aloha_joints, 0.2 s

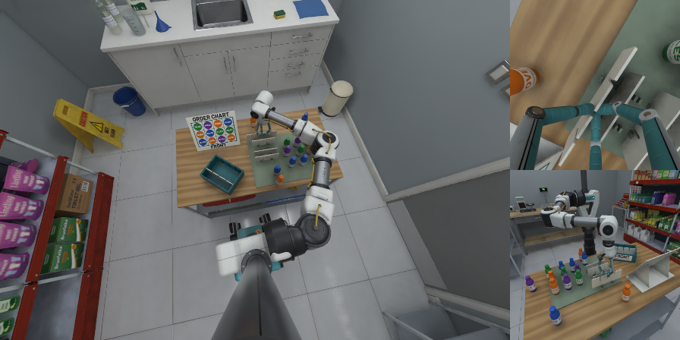R joints 83 37 -85 84 83 -89 -130, 675 -219 892, 0 0 -100, -100 6 0, 0, tips 0 -7 199, 4 4 199, -5 4 198. Torso joints 355. Base. Camera 65 -21 1854, 36 -9 -93, -24 -97 0
[1.452, 0.641, -1.482, 1.462, 1.441, -1.553, -2.267, 0.00, 0.000, -0.007, 0.199, 0.004, 0.004, 0.199, -0.005, 0.004, 0.198, 0.355, 0.000, 0.000, 0.000]

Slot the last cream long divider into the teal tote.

[1.521, 0.644, -1.453, 1.526, 1.493, -1.633, -2.183, 0.03, 0.000, 0.006, 0.194, -0.011, -0.007, 0.192, 0.006, -0.005, 0.193, 0.354, 0.000, 0.000, 0.000]
